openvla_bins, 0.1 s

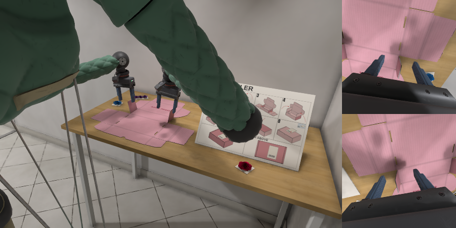R -24 -29 1118, -12 87 48, -91 -29 30, 75. L -241 -81 1208, 7 91 40, -88 -13 45, 76. Base. Camera 562, 3 -90 -44

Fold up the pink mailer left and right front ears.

125 137 114 127 126 125 182 117 135 117 129 130 132 182 128 128 128
